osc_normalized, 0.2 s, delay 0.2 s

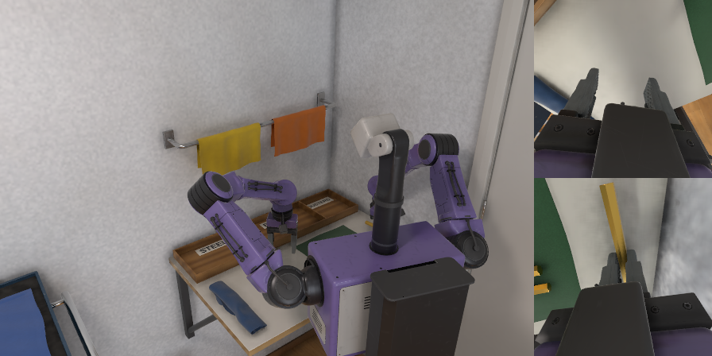R 545 -293 38, 11 -21 -97, 46 -86 24, 13. L 442 140 111, 1 0 -100, -42 -91 -1, 65. Base. Camera -752 485 1001, 87 -22 -45, -26 -97 -3

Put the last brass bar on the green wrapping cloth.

[-0.035, 0.068, 0.015, 0.027, 0.042, 0.132, 0.93, 0.000, 0.000, 0.000, 0.000, 0.000, 0.000, -0.37, 0.000, 0.000, 0.000]
